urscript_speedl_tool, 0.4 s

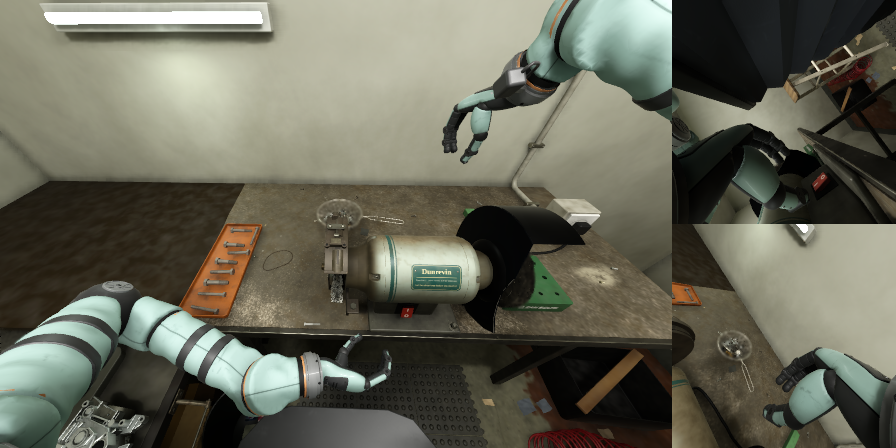R 214 176 375, -1 100 0, -25 0 97, 28, tips 12 19 104, 18 59 105, 4 59 106. L 67 482 156, 60 26 75, -79 3 62, 44, tips 12 -10 104, 18 -68 106, 3 -67 105. Base. Head 2 40. Camera 551, 0 68 73, 100 0 0

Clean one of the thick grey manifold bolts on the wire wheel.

speedl(in_tool([0.002, 0.000, 0.000, 0.00, 0.00, 0.00]), a=5) # right
rq_move(167) # right
set_thumb([0.000, 0.000, 0.000]) # right
set_index([0.000, 0.000, 0.000]) # right
set_middle([0.000, 0.000, 0.000]) # right
speedl(in_tool([0.000, 0.161, -0.098, 0.03, 0.15, -0.69]), a=5) # left
rq_move(159) # left
set_thumb([0.001, -0.005, -0.001]) # left
set_index([0.000, 0.010, 0.000]) # left
set_middle([0.000, 0.007, 0.000]) # left
set_base([0.000, 0.000, 0.000])
set_head([0.00, 0.00])
